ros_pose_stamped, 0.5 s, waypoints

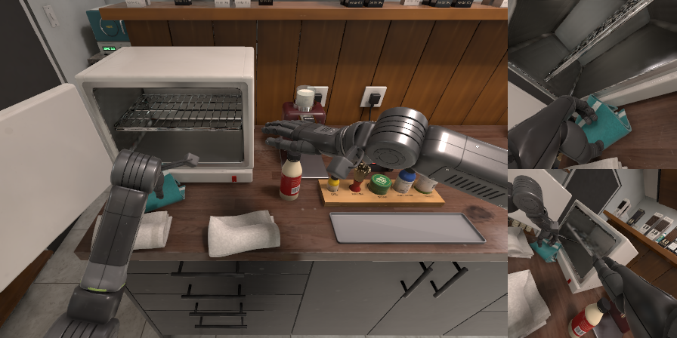R 505 -88 1104, 28 25 -93, 69 62 37, 30, tips 56 104 74, 27 143 96, 4 153 102, -17 145 97, -40 123 85. L 552 255 987, 18 8 -98, -89 -40 -20, 37, tips 15 -21 124, 24 -72 125, 7 -73 125, -10 -40 66, -21 -39 60. Base. Head 0 39. Camera 84 -1 1443, 77 0 -64, 0 -100 0
right_pose: {position: {x: 0.5051, y: -0.0885, z: 1.1043}, orientation: {x: 0.400, y: 0.897, z: 0.173, w: 0.077}}
right_gripper: {position: 0.0296}
right_thumb: {thumb_x: 0.0559, thumb_y: 0.1036, thumb_z: 0.0741}
right_index: {index_x: 0.0267, index_y: 0.1434, index_z: 0.0964}
right_middle: {middle_x: 0.0045, middle_y: 0.1531, middle_z: 0.1019}
right_ring: {ring_x: -0.0174, ring_y: 0.1451, ring_z: 0.0974}
right_little: {little_x: -0.0402, little_y: 0.1229, little_z: 0.0851}
left_pose: {position: {x: 0.5524, y: 0.2552, z: 0.9870}, orientation: {x: -0.835, y: 0.541, z: -0.052, w: 0.084}}
left_gripper: {position: 0.0366}
left_thumb: {thumb_x: 0.0146, thumb_y: -0.0209, thumb_z: 0.1239}
left_index: {index_x: 0.0237, index_y: -0.0723, index_z: 0.1254}
left_middle: {middle_x: 0.0066, middle_y: -0.0728, middle_z: 0.1251}
left_ring: {ring_x: -0.0099, ring_y: -0.0403, ring_z: 0.0664}
left_little: {little_x: -0.0215, little_y: -0.0391, little_z: 0.0597}
base: {forward: 0.0000, left: 0.0000, turn_left: 0.000}
head: {pan: -0.001, tilt: 0.682}

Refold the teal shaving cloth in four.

right_pose: {position: {x: 0.5051, y: -0.0888, z: 1.1043}, orientation: {x: 0.400, y: 0.897, z: 0.173, w: 0.077}}
right_gripper: {position: 0.0291}
right_thumb: {thumb_x: 0.0559, thumb_y: 0.1036, thumb_z: 0.0740}
right_middle: {middle_x: 0.0046, middle_y: 0.1534, middle_z: 0.1016}
right_ring: {ring_x: -0.0173, ring_y: 0.1447, ring_z: 0.0976}
right_little: {little_x: -0.0398, little_y: 0.1226, little_z: 0.0856}
left_pose: {position: {x: 0.5574, y: 0.2561, z: 0.9447}, orientation: {x: -0.835, y: 0.541, z: -0.052, w: 0.085}}
left_thumb: {thumb_x: 0.0145, thumb_y: -0.0208, thumb_z: 0.1239}
left_index: {index_x: 0.0237, index_y: -0.0729, index_z: 0.1251}
left_middle: {middle_x: 0.0066, middle_y: -0.0729, middle_z: 0.1250}
left_little: {little_x: -0.0211, little_y: -0.0385, little_z: 0.0592}
base: {forward: 0.0002, left: 0.0000, turn_left: 0.000}
head: {pan: 0.000, tilt: 0.680}
